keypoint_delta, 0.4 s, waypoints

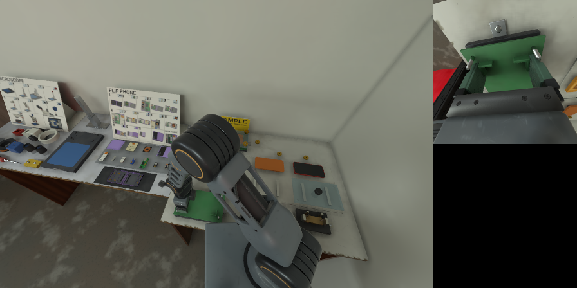R -133 737 285, 0 100 0, 17 0 99, 83. Base. Camera 1583, 0 77 64, 100 0 0

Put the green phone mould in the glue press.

R499509500503501511500501490 B500500500
